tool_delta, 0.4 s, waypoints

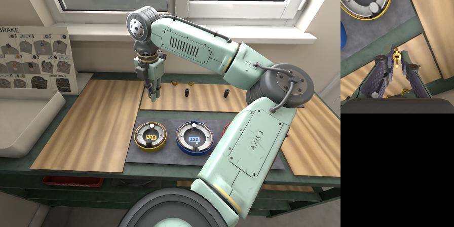R -67 377 439, 1 100 2, -83 0 55, 13. Base. Camera 493, 0 74 67, 100 0 0

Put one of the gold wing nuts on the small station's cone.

R602439500500502433487 B500500500
